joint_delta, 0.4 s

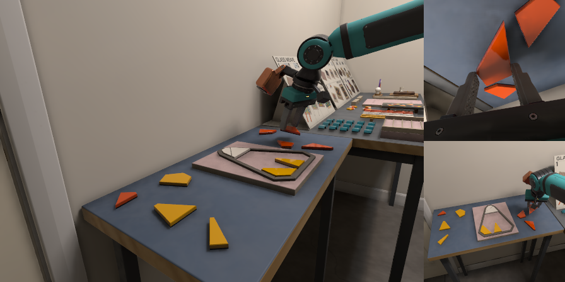R joints -20 -2 106 -10 57 28, 677 184 50, 35 -3 -94, 8 100 -1, 46. Camera 229 828 229, 77 -57 -29, -61 -79 -4

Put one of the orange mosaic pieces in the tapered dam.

R385522470464531625490
